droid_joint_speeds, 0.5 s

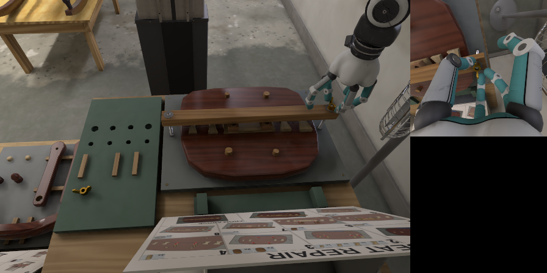R joints -45 58 80 0 43 24, 502 440 966, 0 -1 -100, 93 37 0, 26, tips 0 -22 147, 62 -20 147, 12 16 146, -6 20 146, -62 -20 147. Torso joints 868. Base. Camera 958 70 1435, -61 4 -79, 6 100 1

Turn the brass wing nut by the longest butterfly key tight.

[0.01, 0.00, -0.01, 0.01, 0.00, 0.26, 0.85, 0.000, 0.000, 0.000, 0.000, 0.000, 0.000, 0.000, 0.000, 0.000, 0.000, 0.000, 0.000, 0.000, 0.000, 0.000, 0.000, 0.000, 0.000, 0.000]
